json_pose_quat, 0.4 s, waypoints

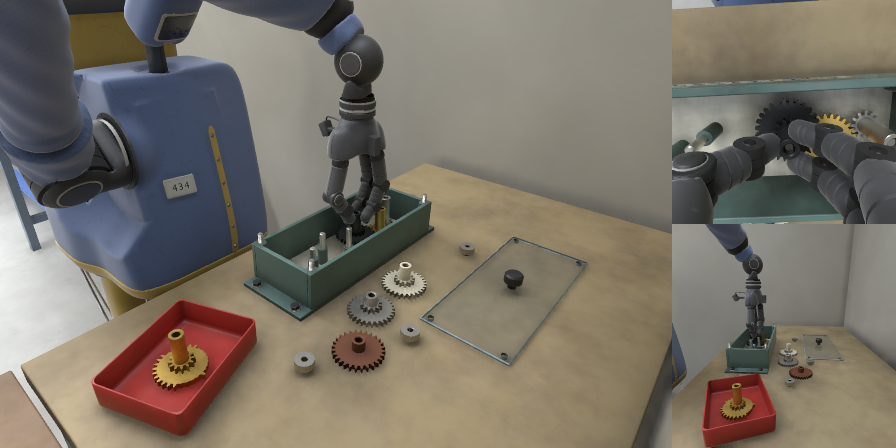R 525 81 896, 0 -1 -100, 11 99 0, 5, tips 0 -14 176, 15 13 177, -15 14 177. Base. Camera 1000 -501 1283, -58 65 -48, 74 67 0
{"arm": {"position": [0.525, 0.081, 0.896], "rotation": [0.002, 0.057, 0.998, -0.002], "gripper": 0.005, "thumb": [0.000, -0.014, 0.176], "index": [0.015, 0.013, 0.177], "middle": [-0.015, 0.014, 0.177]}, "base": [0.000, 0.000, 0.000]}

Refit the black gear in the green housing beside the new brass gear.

{"arm": {"position": [0.525, 0.081, 0.891], "gripper": 0.000, "thumb": [0.000, -0.007, 0.173], "index": [0.015, 0.008, 0.175], "middle": [-0.015, 0.007, 0.175]}}
